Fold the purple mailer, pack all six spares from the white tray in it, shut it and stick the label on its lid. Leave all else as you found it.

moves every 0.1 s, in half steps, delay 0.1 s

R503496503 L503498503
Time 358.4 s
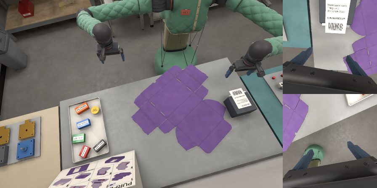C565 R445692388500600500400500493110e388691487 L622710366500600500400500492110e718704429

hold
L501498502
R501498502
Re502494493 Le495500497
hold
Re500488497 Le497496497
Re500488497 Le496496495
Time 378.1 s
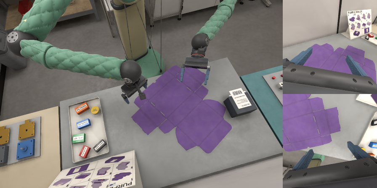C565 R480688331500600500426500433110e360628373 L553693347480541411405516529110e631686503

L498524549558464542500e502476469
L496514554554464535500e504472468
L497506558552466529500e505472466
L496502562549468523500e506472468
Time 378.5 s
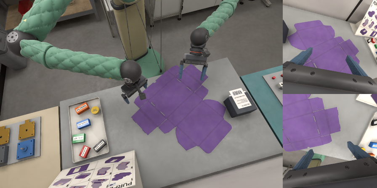C565 R480688331500600500426500433110e360628373 L553698357485569429402480501110e632682499

L495498565548470519500e505472469
L497494566544470514500e503472470
L498488568543472510500e503474473
L500486567541474507500e502476475
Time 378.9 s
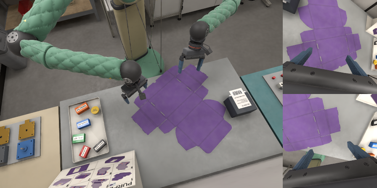C565 R480688331500600500426500433110e360628373 L552698370489587452408472471110e634676494

L500482564536476505500e502476475
L501482562534478502500e502480477
L503480558531480499500e499482477
L502478554527482498500e497482479
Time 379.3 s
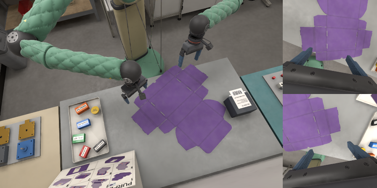C565 R480689331500600500426500433110e360628373 L552695383492596475416480450110e636672491

L504478550524484497500e499484480
L504482544521486497500e498488483
L506482537519488494500
L503482531515490495500
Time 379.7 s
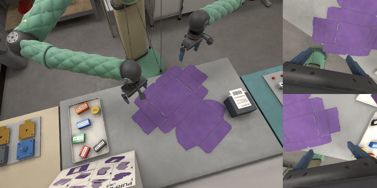C565 R480688331500600500426500433110e360628373 L553692393497600491422491437110e637669489

L502484527513494497500
L504488523510494496500
L503490516506496498500
L502494511503498500500
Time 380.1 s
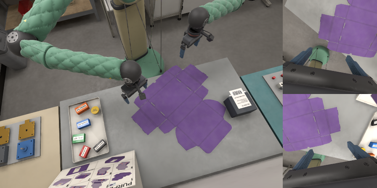C565 R480688331500600500426500433110e360628373 L554689397500600499426499433110e637667488

hold
hold
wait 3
L501496504
L500494506
